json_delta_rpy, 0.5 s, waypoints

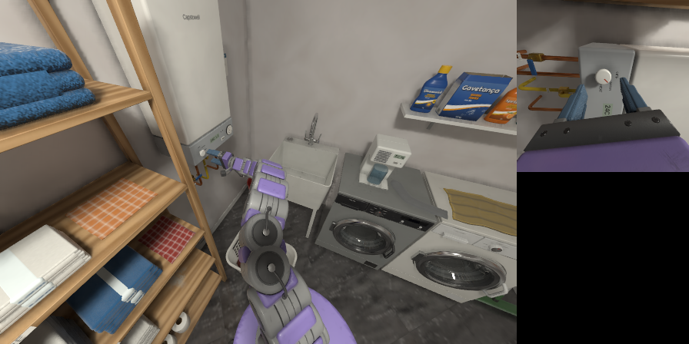R 813 -123 1259, 86 51 0, -12 20 97, 60. Base. Camera 45 92 1812, 62 -42 -66, -56 -83 0

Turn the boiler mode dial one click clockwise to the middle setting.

{"arm": {"position": {"x": -47.9, "y": -30.7, "z": 0.5}, "rotation": {"roll": -0.1, "pitch": 0.1, "yaw": 0.3}}, "base": {"forward": 0.0, "left": -0.1, "turn_left": 0.0}}
